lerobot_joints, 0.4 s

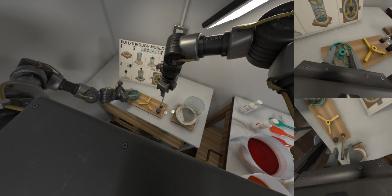R joints 102 -11 -116 88 -63 13 -58, 469 53 194, 0 0 -100, 92 -39 0, 30. L joints 55 60 -117 109 23 -19 -117, 480 280 48, 67 -47 -58, -57 -82 0, 44. Torso joints 887. Base. Head 21 59. Camera 113 25 707, 48 19 -86, 36 -93 0
{"right_j1.pos": 102.1, "right_j2.pos": -10.8, "right_j3.pos": -115.6, "right_j4.pos": 87.8, "right_j5.pos": -62.5, "right_j6.pos": 13.0, "right_j7.pos": -57.7, "right_grip.pos": 28, "left_j1.pos": 54.6, "left_j2.pos": 60.1, "left_j3.pos": -117.2, "left_j4.pos": 109.0, "left_j5.pos": 23.5, "left_j6.pos": -19.5, "left_j7.pos": -116.7, "left_grip.pos": 40, "t1.pos": 886.8, "forward.pos": 0.0, "left.pos": 0.0, "turn_left.pos": 0.0, "pan.pos": 21.2, "tilt.pos": 59.1}

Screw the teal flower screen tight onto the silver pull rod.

{"right_j1.pos": 101.4, "right_j2.pos": -11.0, "right_j3.pos": -116.1, "right_j4.pos": 87.4, "right_j5.pos": -62.2, "right_j6.pos": 12.4, "right_j7.pos": -57.9, "right_grip.pos": 28, "left_j1.pos": 54.4, "left_j2.pos": 59.3, "left_j3.pos": -116.9, "left_j4.pos": 108.1, "left_j5.pos": 23.6, "left_j6.pos": -19.6, "left_j7.pos": -116.6, "left_grip.pos": 40, "t1.pos": 886.7, "forward.pos": 0.0, "left.pos": 0.0, "turn_left.pos": 0.0, "pan.pos": 21.3, "tilt.pos": 58.9}
